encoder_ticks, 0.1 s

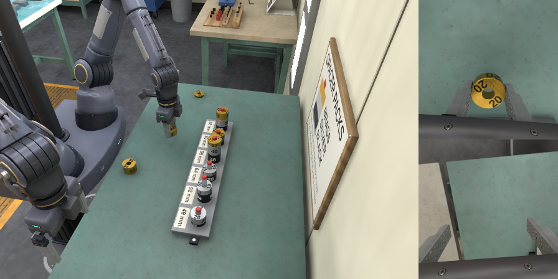R joints 16 -4 -12 103 -19 73 -24, 311 -431 1063, 0 0 -100, 0 100 0, 110. L joints -21 29 1 117 -27 46 39, 375 95 919, 0 0 -100, 8 100 0, 44. Torso joints 510. Base. Camera 670 -739 1666, -13 73 -67, 98 19 1
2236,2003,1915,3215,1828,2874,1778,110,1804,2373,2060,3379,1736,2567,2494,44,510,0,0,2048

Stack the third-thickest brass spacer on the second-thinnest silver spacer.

2236,2004,1915,3214,1829,2873,1778,110,1789,2382,2087,3266,1777,2674,2467,25,510,0,0,2048
